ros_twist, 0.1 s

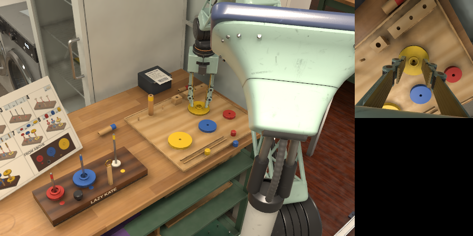R 721 -358 55, -1 0 -100, -70 -72 0, 48. Base. Camera -236 603 1012, 59 -52 -62, -64 -77 4

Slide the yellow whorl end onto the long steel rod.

twist: {linear: {x: 0.002, y: -0.002, z: -0.027}, angular: {x: 0.00, y: 0.00, z: 0.00}}
gripper: {position: 0.048}
cmd_vel: {linear: {x: 0.000, y: 0.000}, angular: {z: 0.00}}
